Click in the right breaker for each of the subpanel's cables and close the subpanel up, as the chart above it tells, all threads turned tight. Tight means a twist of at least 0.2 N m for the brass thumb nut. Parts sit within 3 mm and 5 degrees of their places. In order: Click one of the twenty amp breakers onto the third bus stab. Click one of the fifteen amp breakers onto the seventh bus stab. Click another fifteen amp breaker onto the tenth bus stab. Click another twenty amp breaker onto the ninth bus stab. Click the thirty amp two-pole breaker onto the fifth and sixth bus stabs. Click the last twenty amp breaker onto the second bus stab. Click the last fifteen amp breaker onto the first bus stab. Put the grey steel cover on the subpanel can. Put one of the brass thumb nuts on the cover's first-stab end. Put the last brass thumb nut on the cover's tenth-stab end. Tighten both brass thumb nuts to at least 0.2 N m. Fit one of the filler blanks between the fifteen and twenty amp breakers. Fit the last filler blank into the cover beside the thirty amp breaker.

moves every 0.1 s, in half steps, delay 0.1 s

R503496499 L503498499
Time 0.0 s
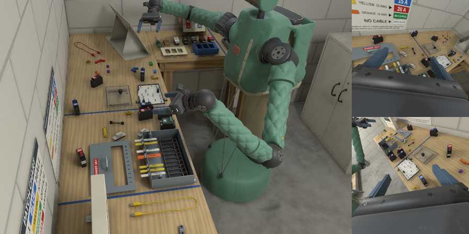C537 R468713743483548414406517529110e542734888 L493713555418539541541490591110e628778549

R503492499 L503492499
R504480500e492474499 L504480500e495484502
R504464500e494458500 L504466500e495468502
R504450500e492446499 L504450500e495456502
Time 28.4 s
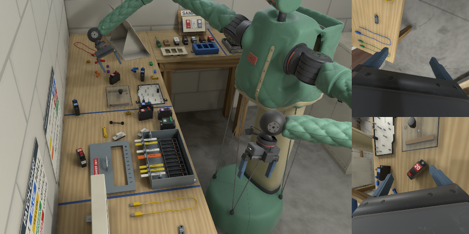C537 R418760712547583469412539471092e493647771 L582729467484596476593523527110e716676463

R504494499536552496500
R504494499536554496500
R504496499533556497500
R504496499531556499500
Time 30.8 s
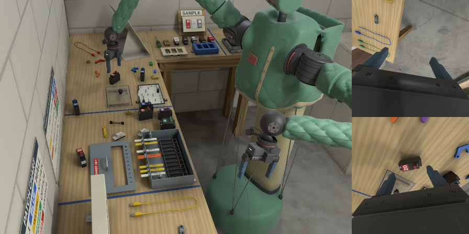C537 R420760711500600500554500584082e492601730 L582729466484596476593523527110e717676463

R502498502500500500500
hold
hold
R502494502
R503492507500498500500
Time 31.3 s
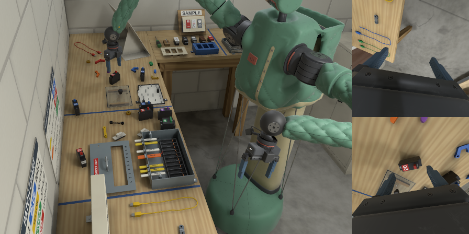C537 R420760711500600500554500584082e492601730 L582729466484596476593523527110e717676463

R502490509
R502490511500496502500
R501488513500494502500
R503486515500494500500
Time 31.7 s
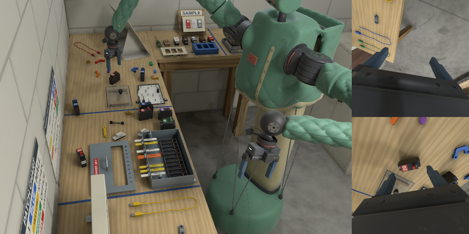C537 R420759713500600500553501585082e493601732 L582729467484596476593523527110e717676463

R502484517500494500500
R502482519500492500500
R503480521500490502500
R503480523500490502500
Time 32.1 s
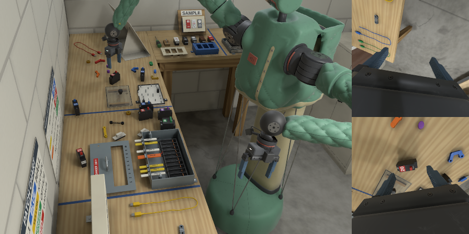C537 R420756716500600500548501588082e496599736 L582729466484596476593523527110e717676463

R505480526498490500500
R504478528498488500500
R506478530500486500500
R506478530500486502500
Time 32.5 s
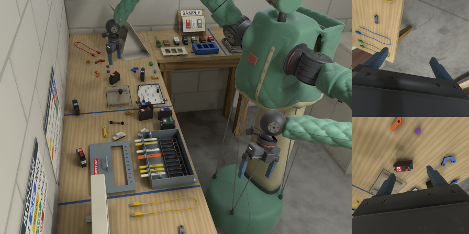C537 R421752721499600498541502591082e500599742 L582729467484596476593523527110e717676463

R508476530500486502500
R509476533498484500500
R509476533498482500500
R511478535498482502500
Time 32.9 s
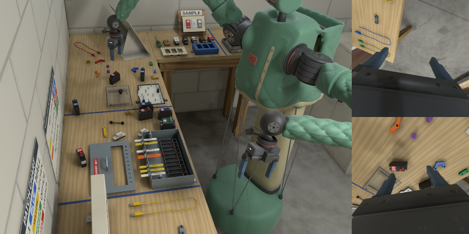C537 R422748727499600498532502595082e504598748 L582729467484596476593523527110e716676463

R513480536500482500500
R513482536498480500500e519512541
R513484534498480500500e522516548
R515484534498480502500e524518548
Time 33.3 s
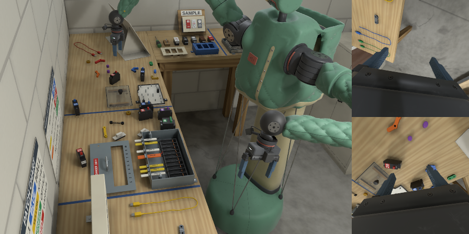C537 R424744735499600496517504598082e512600760 L582729467484596476593523527110e716676463

R517486535498478502500e523518542
R517488533498476500500e523522544
R518490531498476500500e523524544
R518492529498476500500e523526544
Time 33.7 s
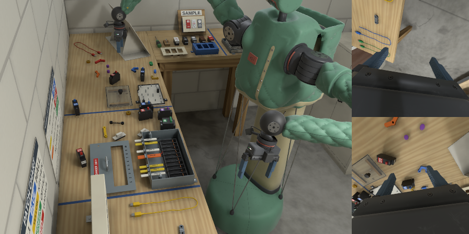C537 R426742741500600494503506600082e517602768 L582729467484596476593523527110e716676463

R520496529496474499500e523528544
R519496527496472499500e523532544
R519498525496472501500e523534544
R520502521498472502500e521538544
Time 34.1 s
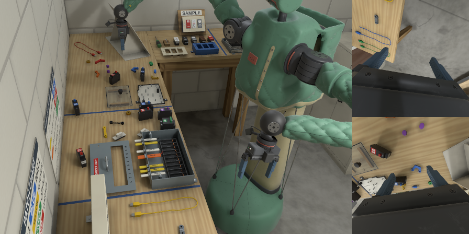C537 R430742747501600492484508598082e524607778 L582729467484596476593523527110e716676463

R518502518498470502500e519540543
R519506517496470499500e518544541
R517506514496470499500e516546538
R516510510496468501500e518550541
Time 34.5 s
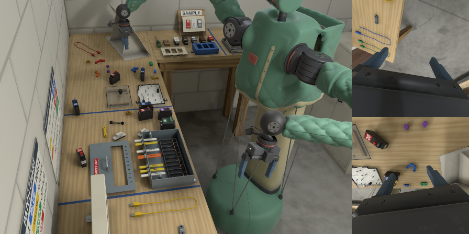C537 R433743751503599490464511593082e530614787 L582729467484596476593523527110e716676463

R515508505496468501500e514550538
R516510503496468501500e511550533
R514512501496466501500e508552530
R513514497496466501500e506556530
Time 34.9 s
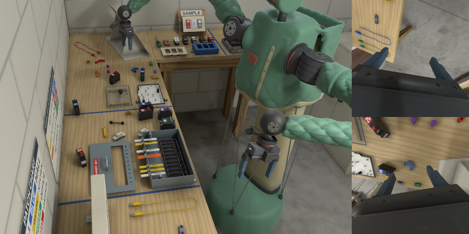C537 R436746753505599487443513581082e534623795 L582729467484596476593523527110e716676463

R510512494495466503500e504556528
R508512490495464503500e501558525
R507512489495464503500e498554520
R505514485497464503500e496560520
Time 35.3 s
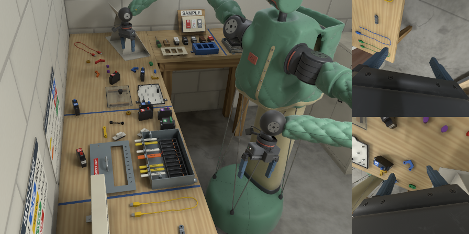C537 R437749752507599485425515564082e537633801 L582729467484596476593523527110e716676463

R502512482497464503500e494560517
R500510480497464503500e491560514
R500508480497464503500e488554510
R499508475497462503500e484556507
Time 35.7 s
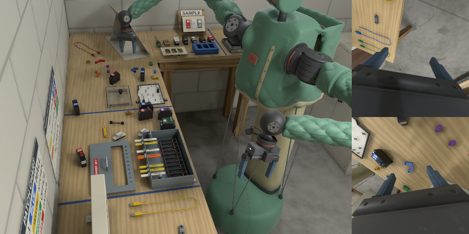C537 R437753748509598485409514539082e537647805 L582729467484596476593523527110e716676463

R498506473497462503500e483554504
R494504472497464503500e485554505
R494502472497464505500e483552502
R492502470497464505500e482548500
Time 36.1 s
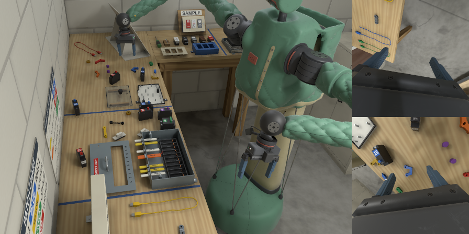C537 R436754743510598485402512517082e535654806 L582729467484596476593523527110e716676463

R490498469499464506500e475546494
R490496469499466504500e473540492
R490494469499466504500e475540492
R489494469501468506500e477538493
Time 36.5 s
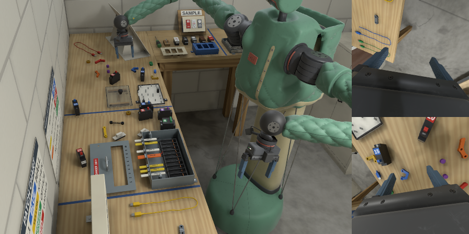C537 R434755737510599486401509490082e532663806 L582729467484596476593523527110e716676463

R489492469501468506500e474538490
R489490469501468506500e472532488
R488486471501470506500e471528485
R487486468501470506500e471528485
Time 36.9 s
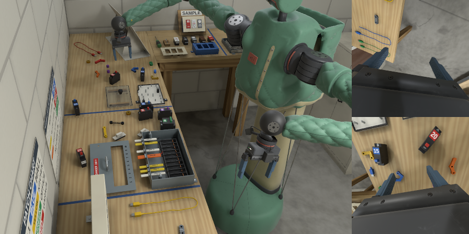C537 R431754730509599489406505465082e527670805 L582729467484596476593523527110e716676463

R488486471501472504500e472524486
R488484471501472504500e469522483
R488484473503474505500e472522486
R487482475503476507500e473520484
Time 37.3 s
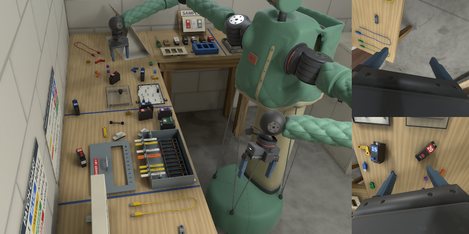C537 R427751724508599492416502447082e523675802 L582729467484596476593523527110e716676463

R489480477503476507500e474516486
R491480477503476505500
R491480475503478505500
R490482479503480505500
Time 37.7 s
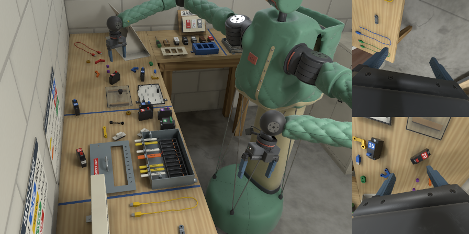C537 R425749719505600494424500434082e520676801 L582729467484596476593523527110e716676463

R492482482503482505500
R492482482502484502500
R494482482502484502500
R493484486503486503500
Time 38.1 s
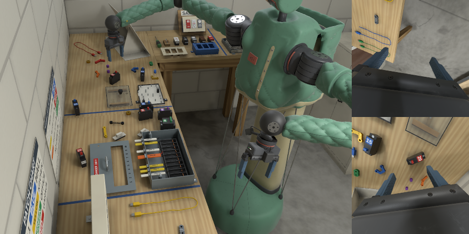C537 R422746715503600497434500425082e517677798 L582729467484596476593523527110e716676463

R494484488503488505500
R497486487501490504500
R498486489502490502500
R498488491502492500500
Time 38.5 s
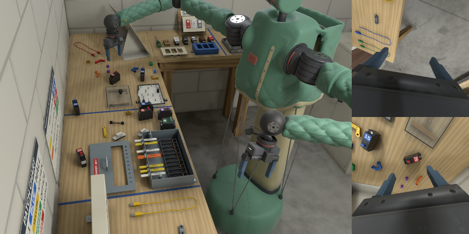C537 R421743712501600499442499419082e515678797 L582729467484596476593523527110e716676463

R497490493502494502500
R499492496502496502500
R501492496
R503494497500498500500
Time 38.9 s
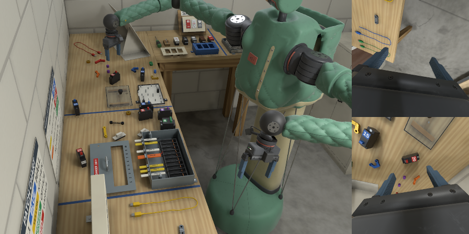C537 R420742711500600500445500416082e514678796 L582729467484596476593523527110e716676463

R502494498
hold
hold
hold
R504506501
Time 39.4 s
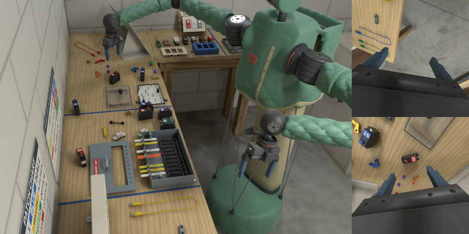C537 R420741711500600500446500416082e513678796 L582729467484596476593523527110e716676463

R504518501
R504536499
R504550499500498500496
R504564501
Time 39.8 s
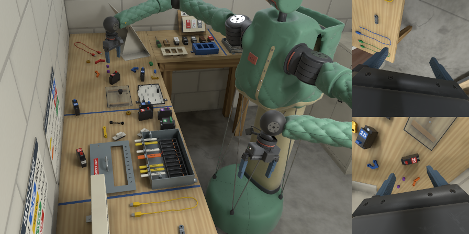C537 R420747711500600500446500416082e513678796 L582729467484596476593523527110e716676463

R504570501500500502496
R502570498
R502568498
R502558498
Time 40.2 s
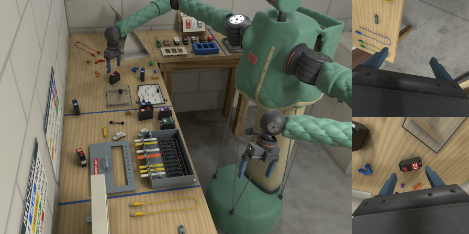C537 R420762711500600500446500416074e512680795 L582729467484596476593523527110e716676463

R504546499
R504530501
R504516501
R502504500
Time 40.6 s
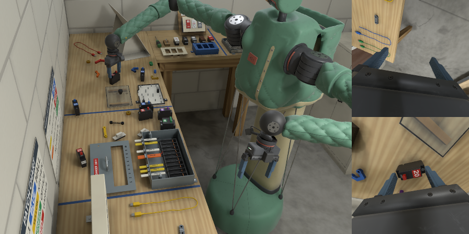C537 R420772711500600500446500416074e510681793 L582729467484596476593523527110e716676463

hold
hold
R502496500502500500473
hold
R504496499500500500500
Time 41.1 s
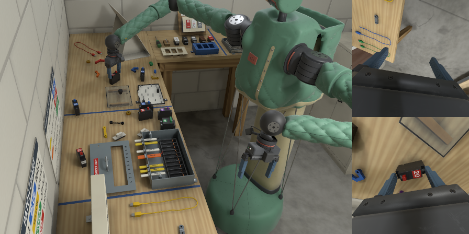C537 R420772711500600500446500416074e510681793 L582729467484596476593523527110e716676463

R504496499
hold
hold
hold
R502496500500500500490
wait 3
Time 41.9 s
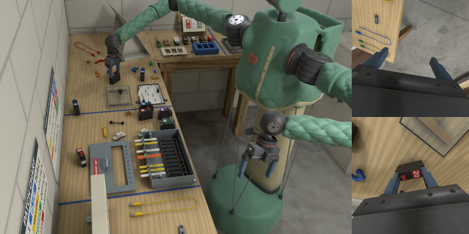C537 R420772711500600500446500416055e510681793 L582729467484596476593523527110e716676463

hold
R502488498
R502474498
R505450497500502502500
R506430493501502504500
R510412482501506513500
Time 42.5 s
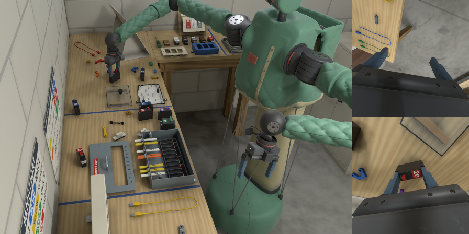C537 R420768711500600500446500416055e511680794 L582729467484596476593523527110e716676463

R514406464500508518500
R525412444500510527500
R531428427499510531500
R538448414498512528500
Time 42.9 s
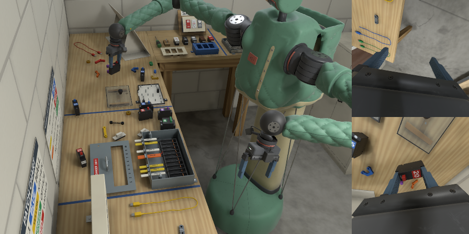C537 R423750704487599501442493419055e514678796 L582729467484596476593523527110e716676463

R544462403495512523500
R550478396492510517500
R555486393490510508500
R557492394489510502500
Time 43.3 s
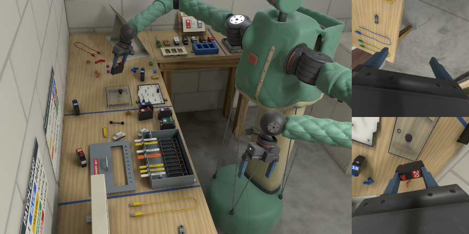C537 R431742685470595500438480424055e511679794 L582729467484596476593523527110e716676463

R557494394490510498500e438522447
R556496396490510498500e435520440
R556496394488510497500e436518437
R556498394489510495500
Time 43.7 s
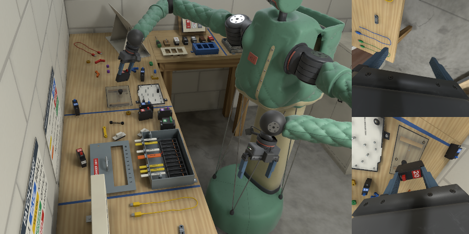C537 R444742660470595495431475432055e497684782 L582729467484596476593523527110e716676463

R556496394491510496500
R556498396491510496500
R556496396491510496500
R556496396489510495500
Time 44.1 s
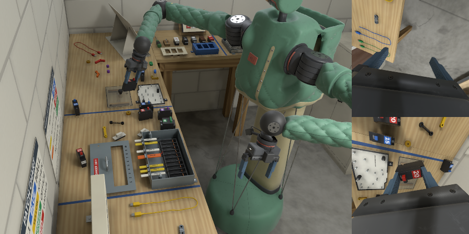C537 R455742638472596491426472439055e484689766 L582729466484596476593523527110e716676463

R556498396489510495500e441524405
R556498398491510496500e443522397
R556496394491510496500e444524391
R556496398491510496500e452530393
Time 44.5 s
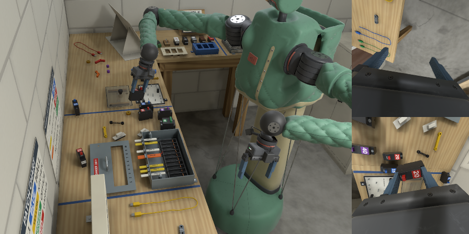C537 R465742618474596486421471446055e476692752 L582729466484596476593523527110e717676463

R556496398489510495500e457526388
R556498398491510494500
R556498398491510494500
R556496396491510494500
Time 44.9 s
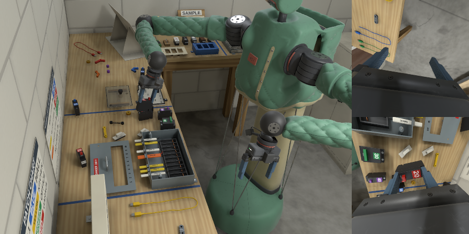C537 R476742596476596482416471454055e467697730 L582729466484596476593523527110e717676463

R556498396489510495500
R553496399491510496500
R555496400491510494500e488518380
R555496400493510492500
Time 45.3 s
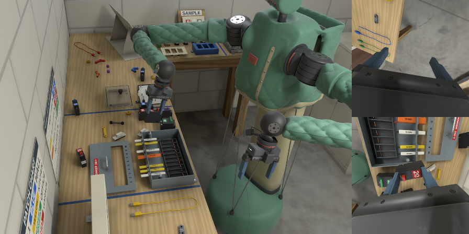C537 R489742571479595478412472463055e461704700 L582729466484596476593523527110e717676463

R558498398496510491500
R557500402503512486500
R557500402510512484500
R558506404518512482500
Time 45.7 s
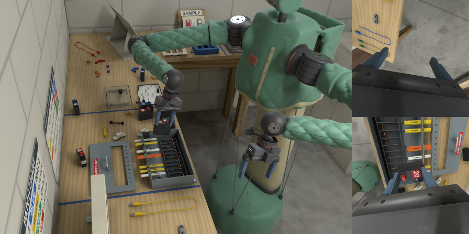C537 R500742550485597480407480470055e462707673 L582729466484596476593523527110e717676463

R557512410523510481500
R550518421522510482500
R541522435517510487500
R528522457512508492500
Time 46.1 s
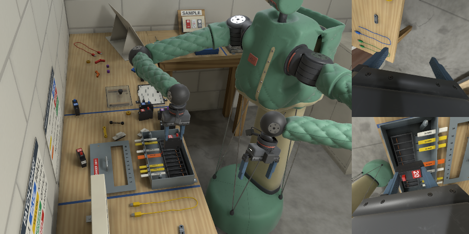C537 R510745533496600494403495475055e466709652 L582729466484596476593523527110e716676463

R518518475
R508508492500502498500
hold
hold
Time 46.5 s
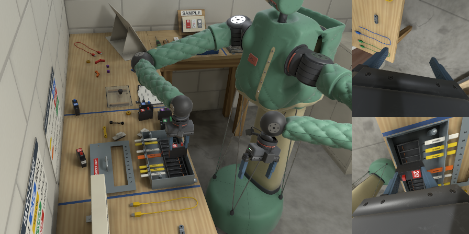C537 R515750526500600500402500479055e470711643 L582729466484596476593523527110e716676463

hold
hold
hold
R499498504
